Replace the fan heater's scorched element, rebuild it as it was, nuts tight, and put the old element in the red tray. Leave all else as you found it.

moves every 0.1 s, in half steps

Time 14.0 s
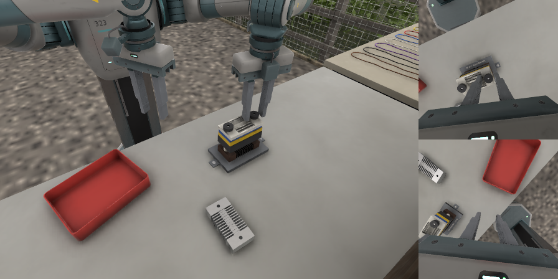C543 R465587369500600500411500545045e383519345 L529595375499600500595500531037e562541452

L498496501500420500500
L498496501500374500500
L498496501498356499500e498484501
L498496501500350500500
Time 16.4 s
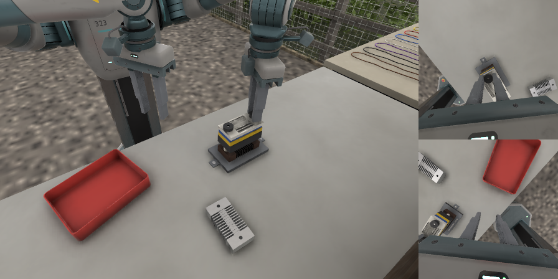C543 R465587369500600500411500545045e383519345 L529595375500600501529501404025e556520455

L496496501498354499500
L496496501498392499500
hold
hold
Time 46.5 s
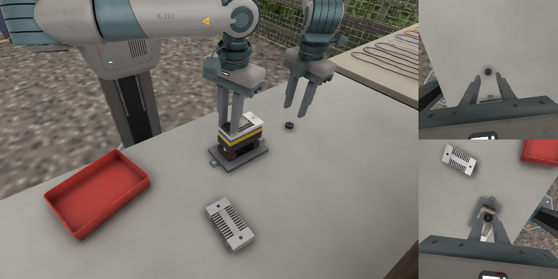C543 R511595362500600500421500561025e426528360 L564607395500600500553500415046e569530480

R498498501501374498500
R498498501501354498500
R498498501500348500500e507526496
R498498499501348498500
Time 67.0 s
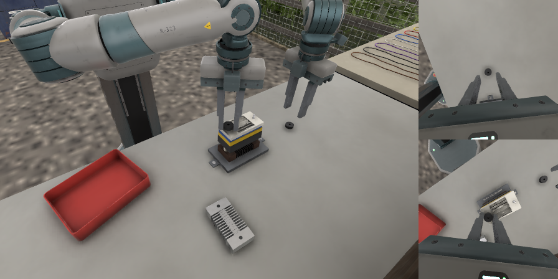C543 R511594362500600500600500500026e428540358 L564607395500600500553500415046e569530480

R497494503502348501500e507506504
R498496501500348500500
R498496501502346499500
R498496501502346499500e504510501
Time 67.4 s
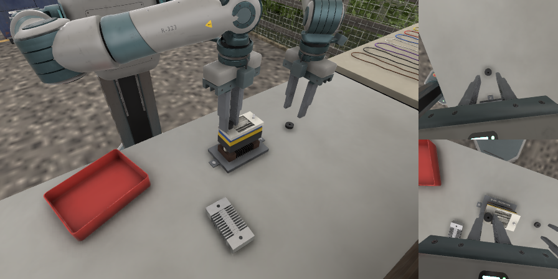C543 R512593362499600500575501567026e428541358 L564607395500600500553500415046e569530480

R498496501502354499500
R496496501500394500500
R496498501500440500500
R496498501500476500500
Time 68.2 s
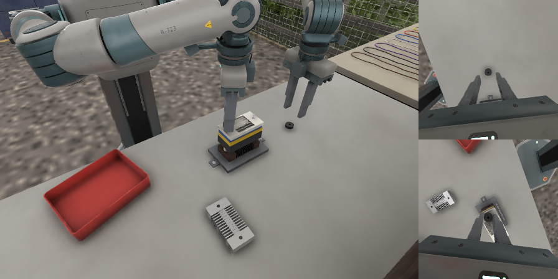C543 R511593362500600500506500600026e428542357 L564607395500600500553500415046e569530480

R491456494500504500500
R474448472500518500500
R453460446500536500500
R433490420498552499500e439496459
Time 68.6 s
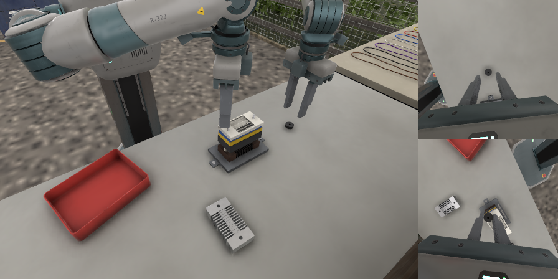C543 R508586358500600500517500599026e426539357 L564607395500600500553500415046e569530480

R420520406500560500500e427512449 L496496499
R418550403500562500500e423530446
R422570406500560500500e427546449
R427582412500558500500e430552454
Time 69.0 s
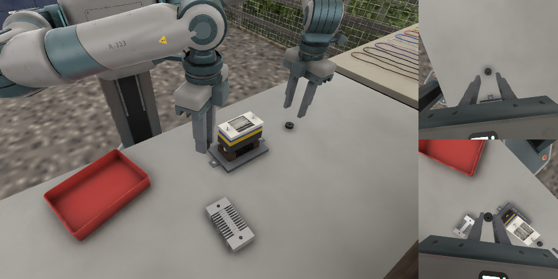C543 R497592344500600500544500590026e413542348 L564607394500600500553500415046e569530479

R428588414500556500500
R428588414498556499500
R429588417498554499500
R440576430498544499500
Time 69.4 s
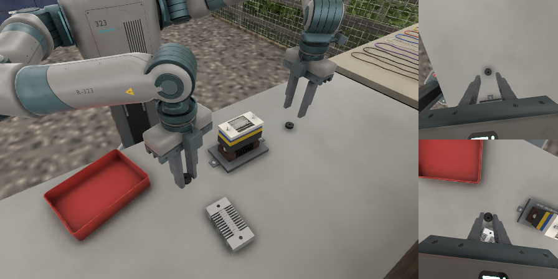C543 R484608329500600500572500569026e402550342 L564607394500600500553500415046e569530480

R454564448500534500500
R471548469500522500500
R484538483
R491530494
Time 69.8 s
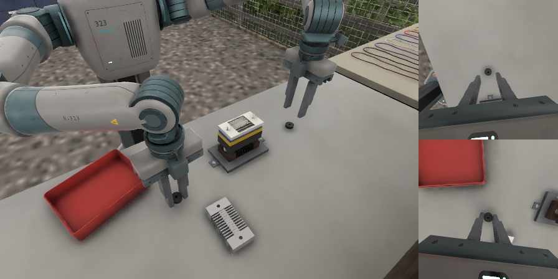C543 R480616324500600500580500560026e396556340 L564607395500600500553500415046e569530480

R494528498
R496526499
R496524499e502512501
R498518501e506504502
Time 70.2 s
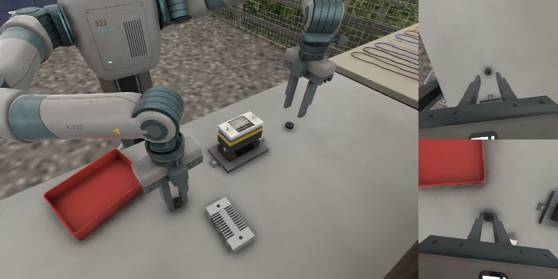C543 R479621323500600500580500560026e396559340 L564606394500600500553500415046e569530480

R498510501e504504501
hold
hold
hold
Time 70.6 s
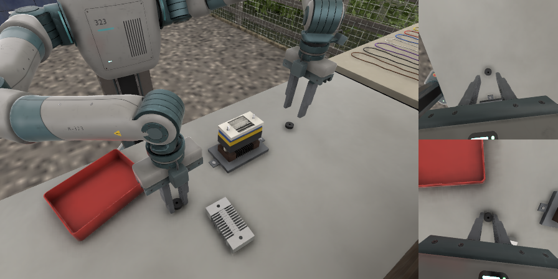C543 R479621323500600500580500560026e396559339 L564607395500600500553500415046e569529480

hold
R498498501500500500511
hold
R498498501
hold
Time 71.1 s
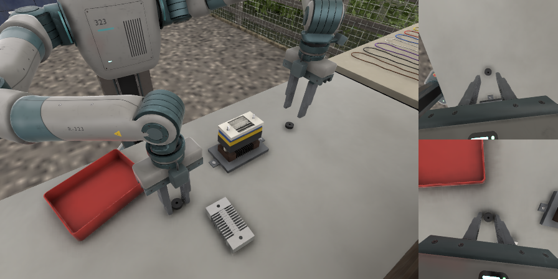C543 R479622323500600500580500560037e396559340 L564607394500600500553500415046e569529480

R498488501 L492486500500502500503
R498468501 L483464495500510500500
R491446494500500500503 L468436489500518500505
R482430483 L453408483498528499500
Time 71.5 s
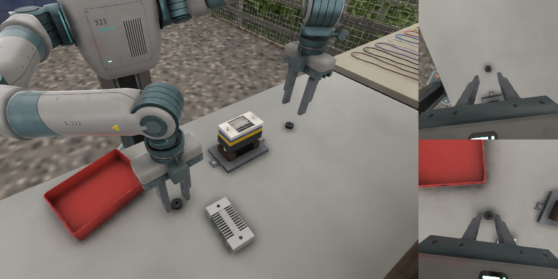C543 R479617323500600500580500560040e396557340 L562601394500600500548500412054e569528479

R466428466500500500503 L433400478500540500510
R450440447 L411410470500554500500
R445456442 L393434461501568498512e468464442
R451470445e472482495 L380464455501576498500e467474431
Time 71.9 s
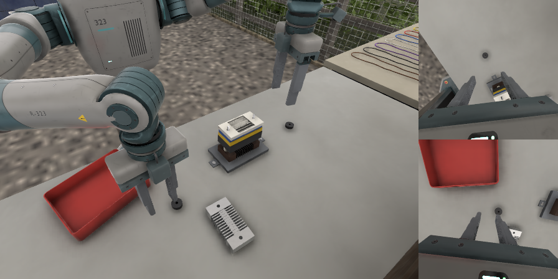C543 R472608315500600500580500560043e392552339 L548588389500600500520500402076e565522474

R463480461 L372484453500582500512e465482424
L370496452500584500500
R488492491500500500503 L367500454499584502512
L367500454500584500500
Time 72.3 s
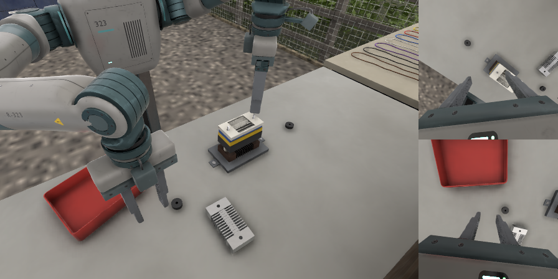C543 R469606312500600500580500560046e389550338 L528587381500600500475500403100e560519463

L367502454500584500512e457500407
L366502451500584500500e451500406
L368502452499582502511e445502404
R499500504 L370502452499582502500e443508406
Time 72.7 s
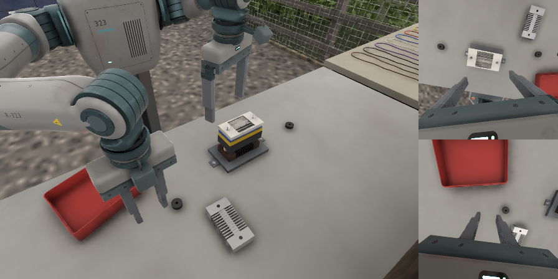C543 R469606311500600500580500560046e389550338 L510587375500600500439500421123e552518449

L383502458499574502505e444510414
L404500466500562500500
L432500477500542500500
L461498490500524500500
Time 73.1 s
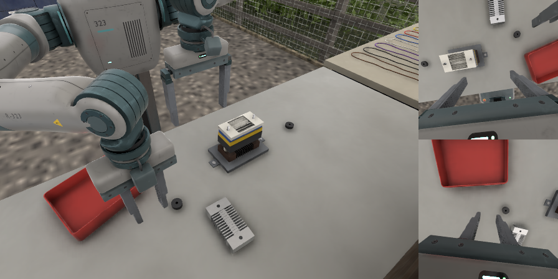C543 R469606311500600500580500560046e389550338 L492588368500600501414500450128e544519437

hold
L496498501
hold
hold
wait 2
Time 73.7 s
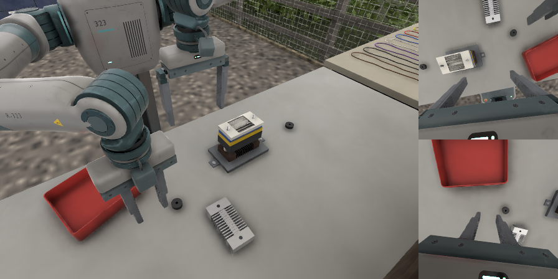C543 R469606312500600500580500560046e389550338 L491588368500600500412500452128e543519436

hold
L501498502
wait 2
B503503502
B512512508
B524523515
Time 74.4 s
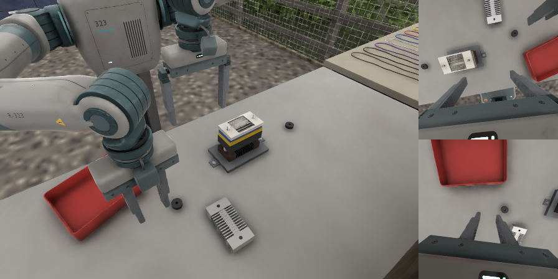C543 R471606312501600500580499560046e392550337 L493587368501600500413501451128e546519436

B533531521
R512502501499500502500 L514506502 B534532522
B527526518
B515514509
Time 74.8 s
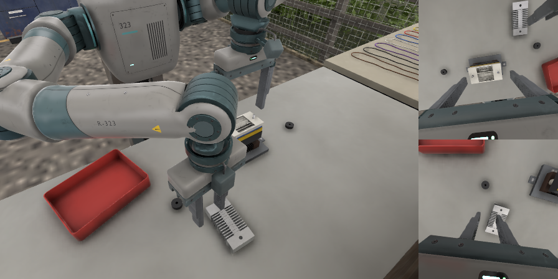C543 R501607310499600500576500565046e418550332 L521589368499600501416499446128e566519439

hold
hold
hold
hold
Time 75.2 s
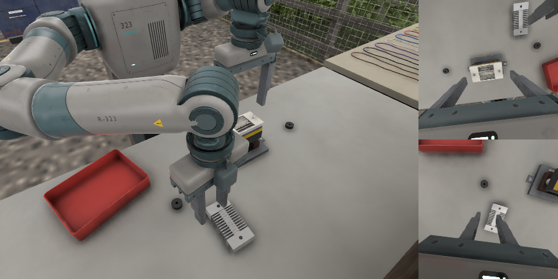C543 R500605310501600500576500565046e419550331 L518587369500600500416500446128e566519440

hold
hold
hold
hold
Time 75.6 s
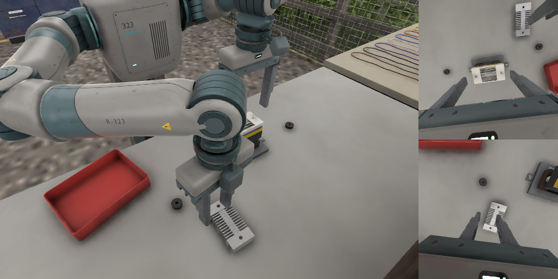C543 R502606310500600500576500565046e420550331 L521588368500600500416500446128e567519440

hold
hold
hold
hold
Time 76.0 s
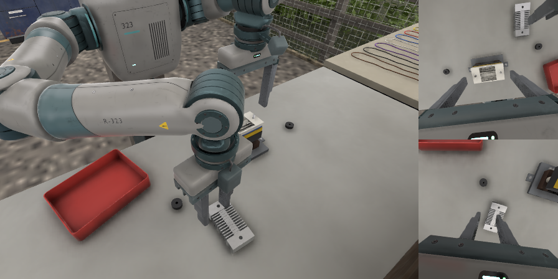C543 R501606310500600500576500565046e419550331 L520588369500600500416500446128e567519440

hold
L499518504
L499540504
L499568504
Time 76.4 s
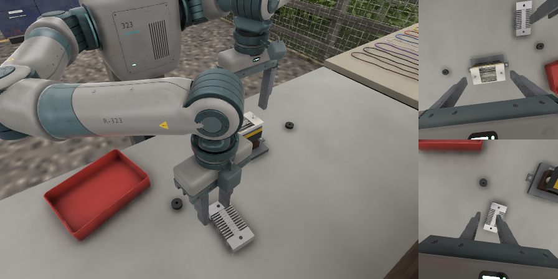C543 R501606310500600500576500565046e419550331 L520592369500600500416500446128e567520439

L499582502
L499582502
L499572502498500499494
L499560504e506532491
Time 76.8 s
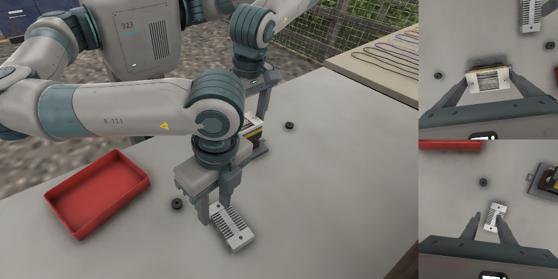C543 R501606310500600500576500565046e419550331 L520604369500600500416500446122e569527438

L499548504e504524493
L499532502
hold
hold
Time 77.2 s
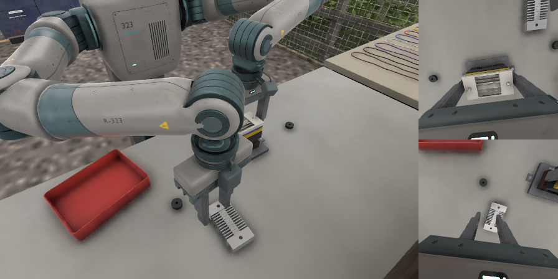C543 R501606310500600500576500565046e419550331 L520610369500600500416500446122e570530437

L498500501500500500478
hold
hold
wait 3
L499474502
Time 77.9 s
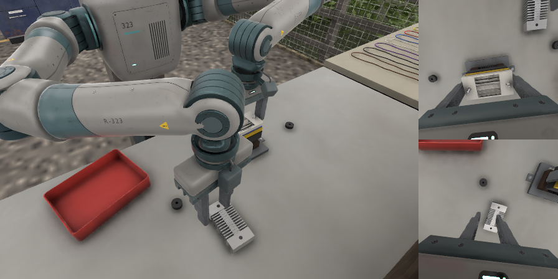C543 R501606310500600500576500565046e419550331 L520610369500600500416500446110e570530437

L499452502
L499426502
L499416504
L499410504
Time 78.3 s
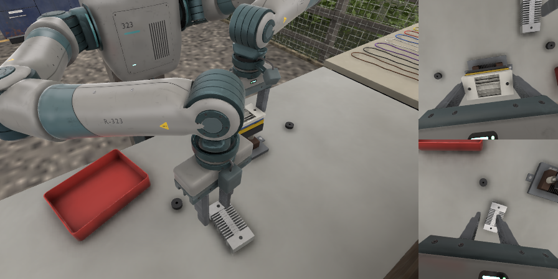C543 R501606310500600500576500565046e419550331 L520601369500600500416500446110e569526438

L501412502e486458507
L512416503e489460511
L528424503
L567446506
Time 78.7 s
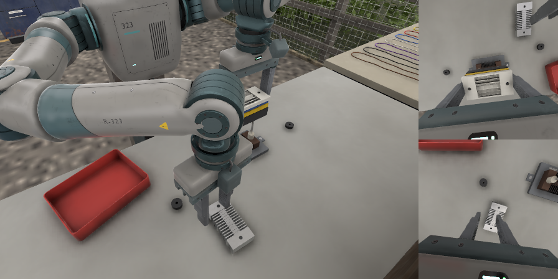C543 R501606310500600500576500565046e419550331 L522588369500600500416500446110e568519441

R500494506500500500506 L603470509
R505478520 L632488511
R512458539500502500511 L643498514e541526546
R518430563500504500500 L647504515e538526543
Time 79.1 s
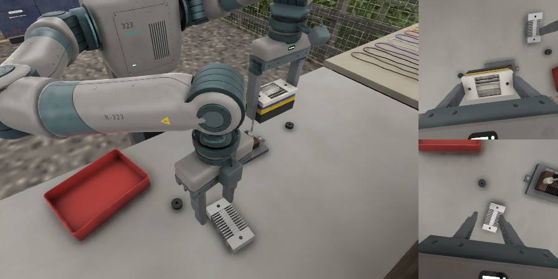C543 R502604312500600500576500565063e420549332 L540585369499600500416499446110e574522448

R523412583500506500513 L647510515e535528540
R529410601500508500500 L643526514e532536534
R533422615500508500516 L638544512e530544527
R538446626500508500500e543454526 L630564510e528550520
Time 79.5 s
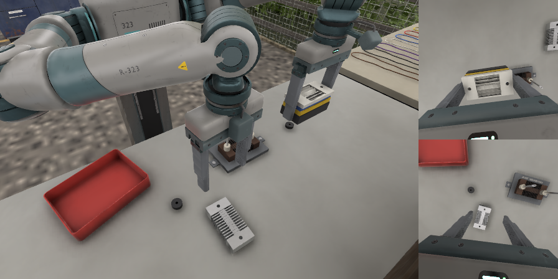C543 R507591326500600500579500562092e424542334 L563588371499600500416499446110e579526455

R539468633500508500516e544454529 L624578511e525556513
R541486640500508500500e550462530 L618584509e522558512
R538496641500510500515e556476532 L611586511e519560505
R538500641502510501500e561488533 L595574509e513550499
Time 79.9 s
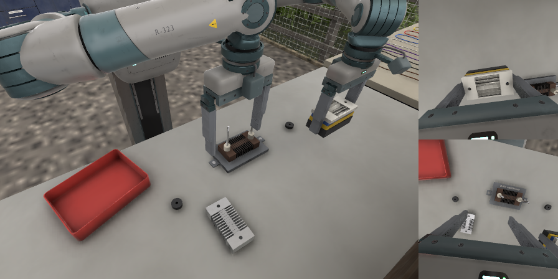C543 R514587347500600499581500558123e431535338 L582601372499600500416500446110e584535458

R537504632502508501505e561494533 L575558508
R531508608502506501500 L545534504
R520514578 L520514501
R508512546501504498500
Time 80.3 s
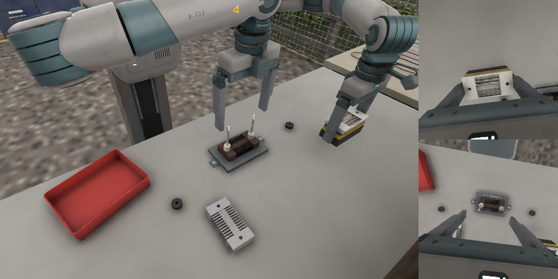C543 R520588366500600499584501555128e439534343 L592609373500600500416500446110e585539458

R502508521501502498500
R498502508
hold
hold
hold
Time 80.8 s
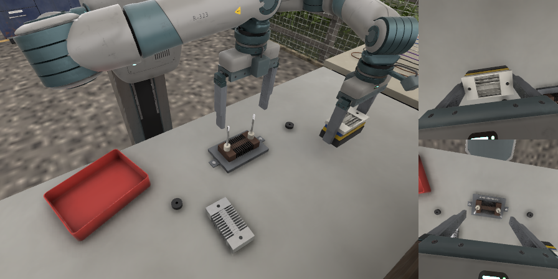C543 R521590368500600500584500554128e440534343 L592610373500600500416500446110e585540458

hold
R496498499 L496494501
L494494500
hold
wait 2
